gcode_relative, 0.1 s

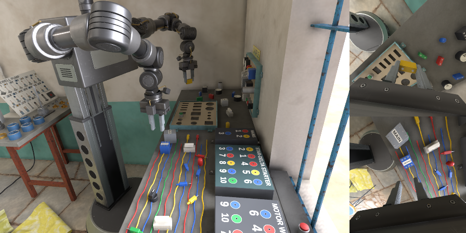R 401 -80 143, 0 0 -100, 99 14 0, 32. L 260 506 168, 0 0 -100, 54 84 0, 41. Base. Camera 872 -697 555, -48 77 -43, 87 49 -8

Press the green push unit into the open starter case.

T2 G91 G1 X3.0 Y-10.8 Z-7.1 A-0.1 B0.2 C-1.8 S30.4
